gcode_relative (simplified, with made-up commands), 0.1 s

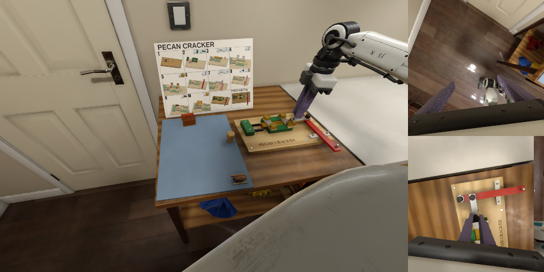R 378 -597 79, 0 0 -100, -81 59 0, 17. L 347 349 190, 0 0 -100, 33 -94 0, 128. Base. Head -29 46. Camera 140 -40 445, 61 -34 -72, -49 -87 0

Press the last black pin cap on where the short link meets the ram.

T1 G91 G1 X0.7 Y0.2 Z-3.0 A0.0 B0.0 C0.0 S7.0
